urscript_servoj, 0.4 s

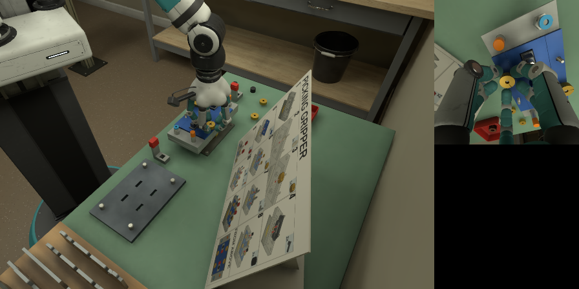R joints -44 43 96 0 40 -80, 461 396 87, 0 0 -100, -56 83 0, 31, tips 0 -23 147, 22 -7 146, 14 19 146, -14 19 146, -22 -7 147. Torso joints 775. Base. Camera 961 76 636, -56 38 -73, 58 82 -2
servoj([-0.7762, 0.7533, 1.6833, 0.0059, 0.7064, -1.3974])
rq_move(205)
set_thumb([0.000, -0.023, 0.147])
set_index([0.022, -0.007, 0.146])
set_middle([0.014, 0.019, 0.146])
set_ring([-0.014, 0.019, 0.146])
set_little([-0.022, -0.007, 0.147])
set_torso([0.775])
set_base([0.000, 0.000, 0.0000])

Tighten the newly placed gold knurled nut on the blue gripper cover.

servoj([-0.7791, 0.7581, 1.6856, -0.0001, 0.6953, -2.0843])
rq_move(219)
set_thumb([0.000, -0.018, 0.147])
set_index([0.017, -0.006, 0.147])
set_middle([0.011, 0.016, 0.146])
set_ring([-0.012, 0.016, 0.146])
set_little([-0.017, -0.006, 0.147])
set_base([0.000, 0.000, -0.0001])
